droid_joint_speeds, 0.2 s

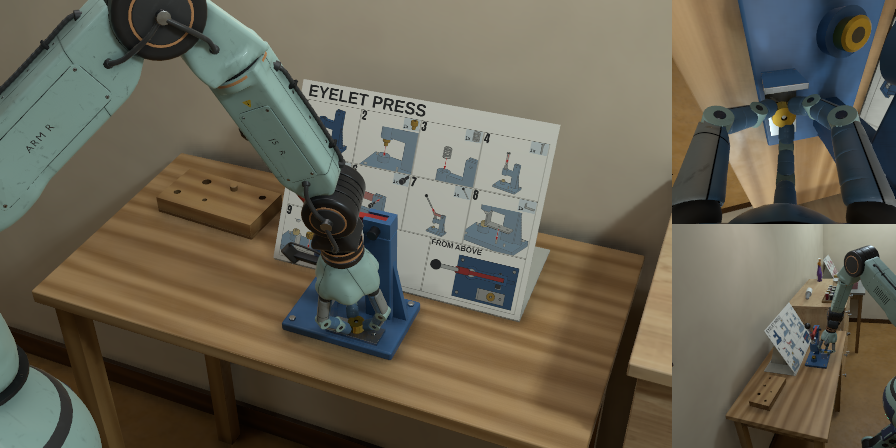R joints 51 41 108 38 22 -44, 321 -386 818, 19 -3 -98, 73 -66 17, 17, tips 0 -17 145, 15 5 146, -14 11 146. Torso joints 279. Base. Camera -668 -692 1748, 77 26 -59, 29 -96 -4

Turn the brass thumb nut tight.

[0.02, 0.02, -0.05, -0.02, 0.09, -0.34, 0.87, -0.003, -0.051, 0.020, 0.083, 0.018, 0.035, -0.063, 0.054, 0.035, 0.000, 0.000, 0.000, 0.00]
